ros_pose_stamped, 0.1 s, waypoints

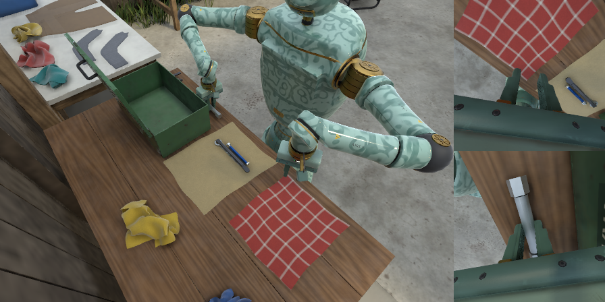R 353 -245 29, 0 0 -100, 100 -4 0, 18. L 434 303 198, -2 1 -100, 50 -87 -2, 28. Base. Camera 826 496 863, -36 -47 -81, -78 62 -2
right_pose: {position: {x: 0.3527, y: -0.2445, z: 0.0287}, orientation: {x: -0.723, y: -0.691, z: 0.000, w: 0.001}}
right_gripper: {position: 0.0179}
left_pose: {position: {x: 0.4337, y: 0.3026, z: 0.1982}, orientation: {x: -0.966, y: -0.258, z: 0.008, w: 0.006}}
left_gripper: {position: 0.0283}
base: {forward: 0.0000, left: 0.0000, turn_left: 0.000}

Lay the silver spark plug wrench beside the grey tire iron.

right_pose: {position: {x: 0.3500, y: -0.2296, z: 0.0602}, orientation: {x: -0.723, y: -0.691, z: -0.003, w: -0.003}}
right_gripper: {position: 0.0002}
left_pose: {position: {x: 0.4330, y: 0.3027, z: 0.1983}, orientation: {x: -0.965, y: -0.262, z: 0.004, w: 0.006}}
base: {forward: -0.0001, left: 0.0006, turn_left: 0.000}
